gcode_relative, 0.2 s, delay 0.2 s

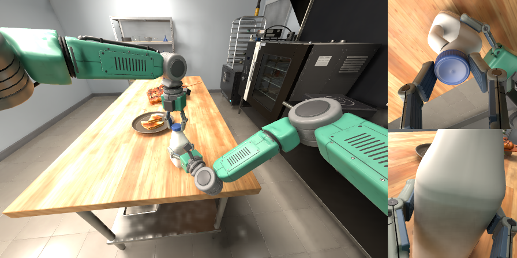R 560 2 94, 90 42 -9, 42 -91 0, 75. L 562 3 197, 0 0 -100, -42 -91 0, 40. Base. Camera 133 -12 485, 81 -10 -58, -12 -99 0

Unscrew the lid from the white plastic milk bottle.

T1 G91 G1 X0.1 Y-0.2 Z0.1 A0.0 B0.0 C0.0 S61.2
T2 G91 G1 X0.3 Y-0.4 Z0.0 A0.0 B0.0 C0.0 S30.6
